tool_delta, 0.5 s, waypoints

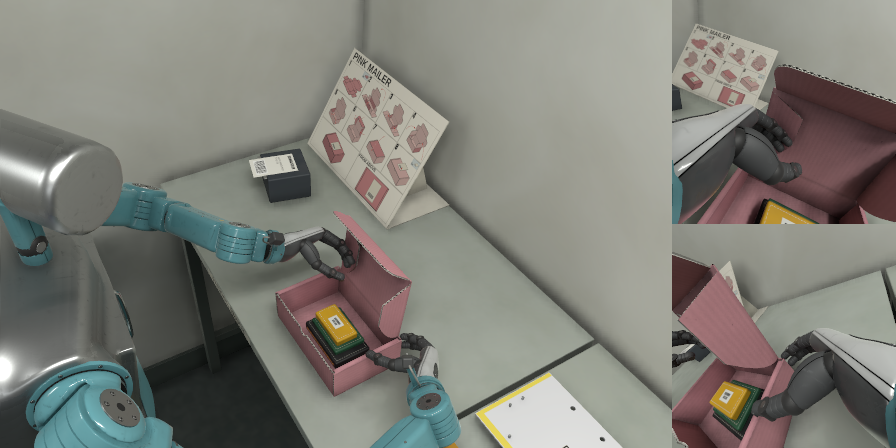R 108 972 739, -66 38 64, 74 22 64, 76, tips 23 1 124, 21 92 125, 4 91 125. L 19 892 878, 77 53 -34, -40 0 -91, 29, tips 15 -24 124, 21 -67 125, 4 -69 125. Base. Camera 1037, 0 66 75, 100 0 0

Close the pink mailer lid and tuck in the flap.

R487502506498497497485t471519496i500500500m500500500 L475495468483502507534t500516500i500474499m500483500 B500500500
